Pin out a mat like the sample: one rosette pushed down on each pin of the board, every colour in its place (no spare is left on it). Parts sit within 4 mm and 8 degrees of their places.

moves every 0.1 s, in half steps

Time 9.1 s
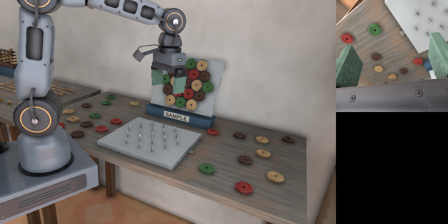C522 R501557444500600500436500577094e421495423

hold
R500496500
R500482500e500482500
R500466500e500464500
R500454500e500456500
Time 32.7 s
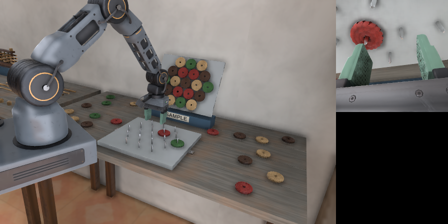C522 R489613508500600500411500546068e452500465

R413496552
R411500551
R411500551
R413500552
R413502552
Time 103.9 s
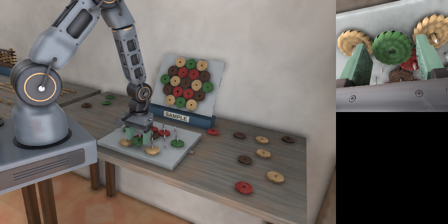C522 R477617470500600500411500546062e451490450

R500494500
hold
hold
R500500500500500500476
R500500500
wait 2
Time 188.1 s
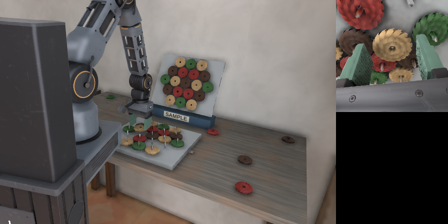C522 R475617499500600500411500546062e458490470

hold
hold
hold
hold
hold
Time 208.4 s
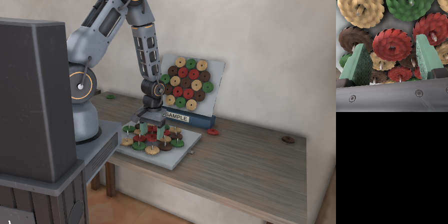C522 R489617478501600501410500544062e468488459

R500500500
hold
R500500500500500500476
hold
R500500500
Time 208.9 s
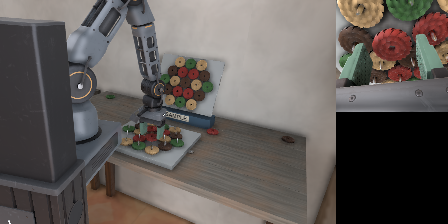C522 R489617478500600500410500544062e468488459

hold
hold
hold
hold
hold
R500502500
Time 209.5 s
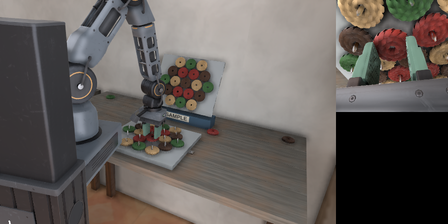C522 R489617478501600500410500544038e468488459

R500516500
R500532500
R500540500
R498546499
R498540499
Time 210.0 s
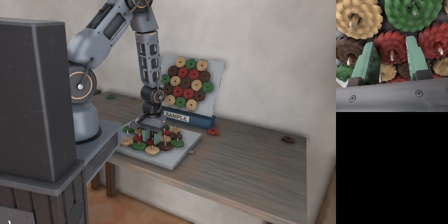C522 R489624478501600501410500544038e472492462

R498528499
R500500500
hold
hold
hold
hold
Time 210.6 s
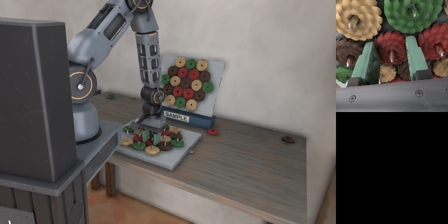C522 R489624478500600500410500544038e472492463

R500478500500500500530
R500456500
R500448500
R500454500
R500472500
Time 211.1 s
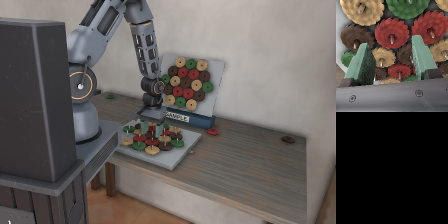C522 R489614478501600501410500544057e465485457

hold
hold
hold
hold
hold
B500500505
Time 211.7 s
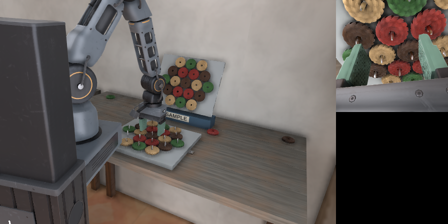C522 R489613478500600500410500544068e464485456

B500500518
B500500533
B500500539
B500500531
hold
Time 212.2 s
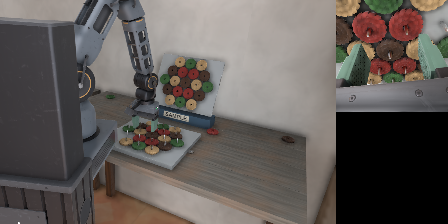C522 R482613484500600500406500534068e460485459

hold
hold
hold
hold
hold
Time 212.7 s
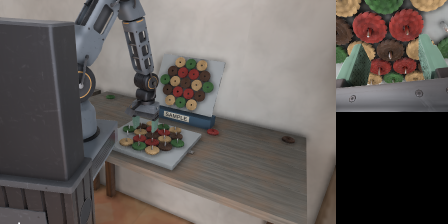C522 R482613484500600501406500535068e460485459

R496500503
R474500513
R448500524500502500500
R425500533500504500500
R411500535
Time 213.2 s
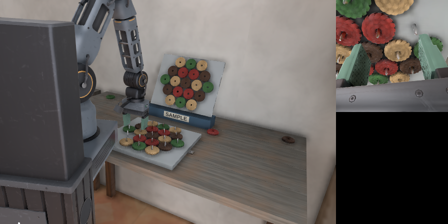C522 R469613489501600500407501536068e454484462

R405500534500502500500
R402500529500504502500
R401500525500504502500
R400500521500504502500
R397500515500504502500
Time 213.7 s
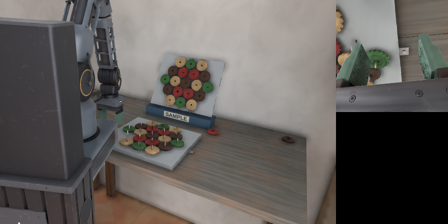C522 R442613496501600500408501540068e439483467

R396500510500504502500
R397502503
R398508499500504502500
R404524496
R413540492500504502500
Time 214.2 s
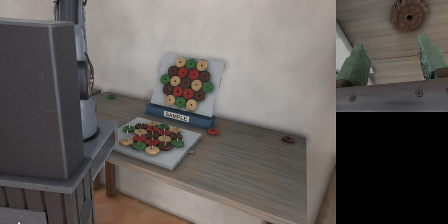C522 R415616496501600500409501542068e423485470

R440550493
R469548496
R487530498
hold
hold
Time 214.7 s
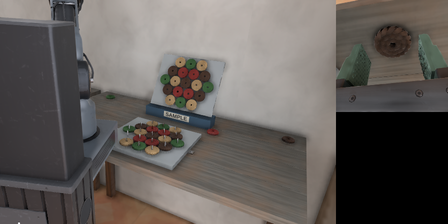C522 R408624495500600500410500543068e415492478

hold
R500516502
R501530504
R502530502
R502520500
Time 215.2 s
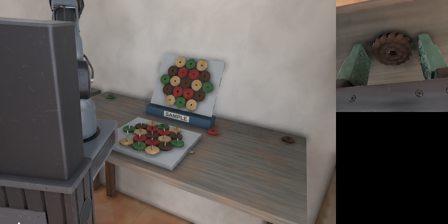C522 R409630496500600500410500543068e414496482

R500510500
hold
hold
hold
R500500500498502500460
R500500500498502500460
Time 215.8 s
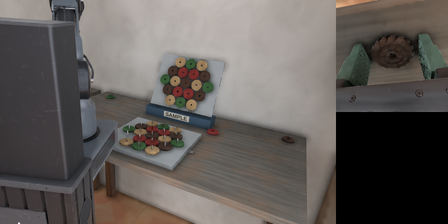C522 R408630496500600500410500544068e413497483

R500500500500500500460
R502500500500500500460
R500500500500500500460
R500500500500500500490
R500488500500500500490
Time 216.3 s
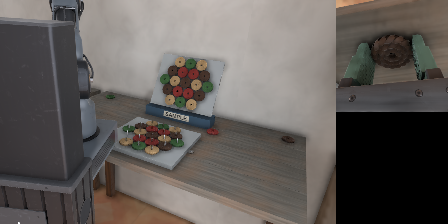C522 R409630496500600500410500544053e413497483

R500468500500500500490
R512446500
R533432502
R556436504
R576452502
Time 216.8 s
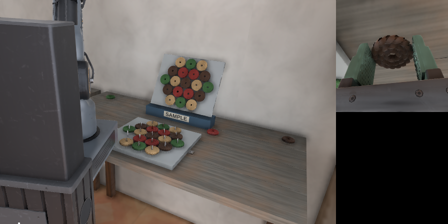C522 R415616496499600500410499544053e422486471

R587472500
R593488495
R594498490
R595502486
R594504482
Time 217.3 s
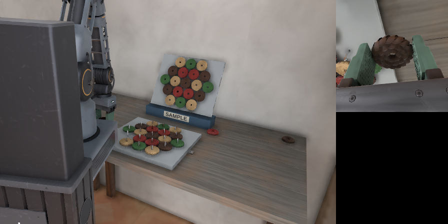C522 R440612494499600500410499544053e437483467

R594504478
R583506476
R563510480
R540510486
R517506495
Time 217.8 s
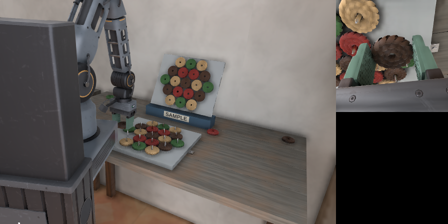C522 R459614489499600500410499544053e449484465

R504502499
hold
hold
R509510506
R519520513
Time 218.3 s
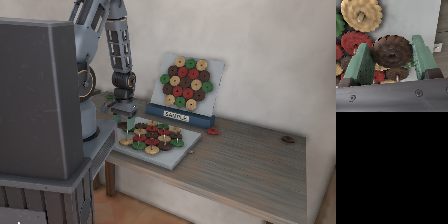C522 R461615490500600500410500544053e450485466

R514520510
R505514503
R500512500
R500514500
R500518500
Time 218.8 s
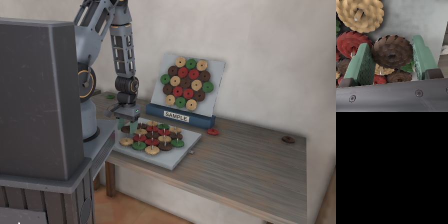C522 R463620491500600500410500544053e453488471

R500516500
R500514498
hold
hold
R498506498
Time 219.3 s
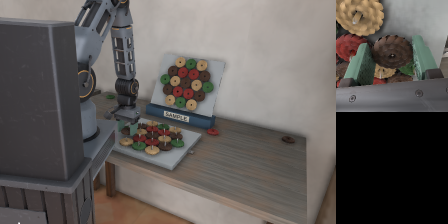C522 R463621491500600500410500544053e454489472

R498506500498500500510
R500504500498500500509
R500500500500500500500
hold
hold
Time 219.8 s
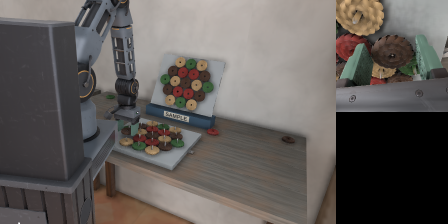C522 R463621491500600500410500544062e453490472

hold
R500498500
R500486500
R500476500
R500482500
R500494500
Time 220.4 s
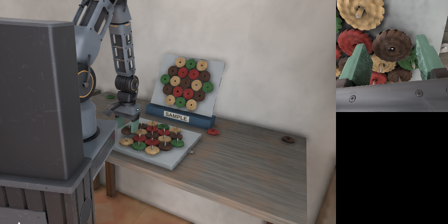C522 R463618491500600500410500544062e452487469

hold
hold
R500500500500500500476
hold
hold
hold
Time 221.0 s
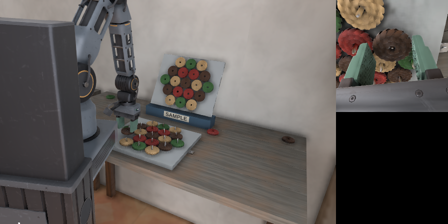C522 R463618491500600500410500544048e452487469

hold
hold
R500502500
R500514500
R500526500
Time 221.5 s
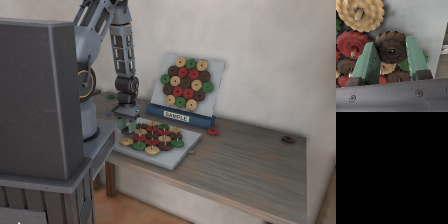C522 R463619491500600500410500544038e453488470

R500530500
R500534500
R500532500
R500524500
hold
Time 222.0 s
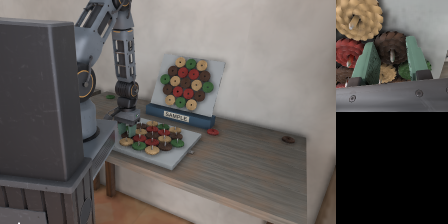C522 R463624491500600500410500544038e455492475

hold
R500486500500500500540
R498454500500500500540
R490422502500500500540
R476410504500500500540
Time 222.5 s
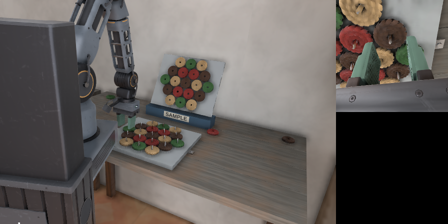C522 R461612491500600500410500544044e450485466

R458418512500500500540
R438434518500500500540
R419462522500500500536
R411486525
R423498523
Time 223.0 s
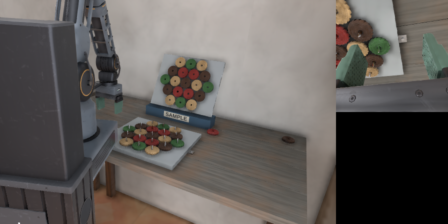C522 R442600496501600500410501544078e436477454

R442500517
R469500508
R488500502
R498500500
hold
